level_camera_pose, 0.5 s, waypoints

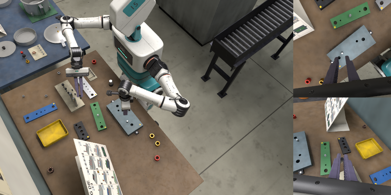R -320 1269 764, 7 73 -68, -99 0 -11, 11. L -39 1270 664, 0 100 0, -12 0 99, 23. Base. Camera 1453, 6 86 51, 100 -7 0
R420817441507573432401500489011 L490818416500600500488500599023 B500500500

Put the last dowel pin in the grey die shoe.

R464825437531573439411500455000 L490817416
